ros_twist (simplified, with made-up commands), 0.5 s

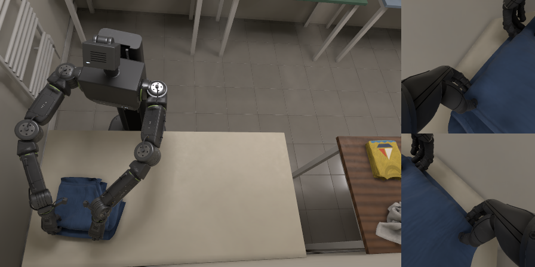R 707 -120 50, -9 3 -100, 98 20 -8, 25, tips 13 22 104, 18 59 105, 3 61 105, -10 60 102, -23 61 92. L 702 55 50, -9 -4 -100, -99 15 8, 24, tips 13 -23 104, 18 -58 105, 3 -62 105, -10 -59 102, -23 -62 92. Base. Camera 760 382 1445, -42 5 -91, -15 98 12

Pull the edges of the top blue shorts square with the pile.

right_twist: {linear: {x: -0.007, y: -0.001, z: -0.001}, angular: {x: 0.00, y: -0.01, z: 0.00}}
right_gripper: {position: 0.013}
right_thumb: {thumb_x: 0.001, thumb_y: 0.013, thumb_z: 0.000}
right_index: {index_x: 0.000, index_y: -0.017, index_z: 0.000}
right_middle: {middle_x: 0.000, middle_y: -0.013, middle_z: 0.000}
right_ring: {ring_x: 0.000, ring_y: -0.010, ring_z: 0.000}
right_little: {little_x: 0.000, little_y: -0.015, little_z: 0.000}
left_twist: {linear: {x: -0.006, y: 0.000, z: 0.000}, angular: {x: -0.02, y: -0.03, z: 0.00}}
left_gripper: {position: 0.012}
left_thumb: {thumb_x: 0.001, thumb_y: -0.012, thumb_z: 0.001}
left_index: {index_x: 0.000, index_y: 0.016, index_z: 0.001}
left_middle: {middle_x: 0.000, middle_y: 0.014, middle_z: 0.001}
left_ring: {ring_x: 0.000, ring_y: 0.017, ring_z: 0.000}
left_little: {little_x: 0.000, little_y: 0.016, little_z: 0.000}
cmd_vel: {linear: {x: 0.000, y: 0.000}, angular: {z: 0.000}}
